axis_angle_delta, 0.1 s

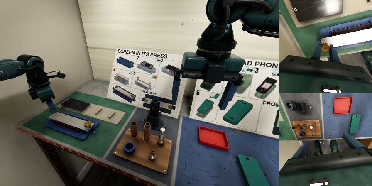R 407 -89 227, 0 0 -100, 0 -100 0, 110. L 481 480 65, 1 0 -100, -59 -81 0, 26. Base. Camera 118 16 415, 84 15 -52, 18 -98 0

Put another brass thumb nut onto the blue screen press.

right position: 0.0 0.0 0.0
left position: -0.1 0.1 -0.5; gripper: 1.6
base: 0.0 0.0 0.0
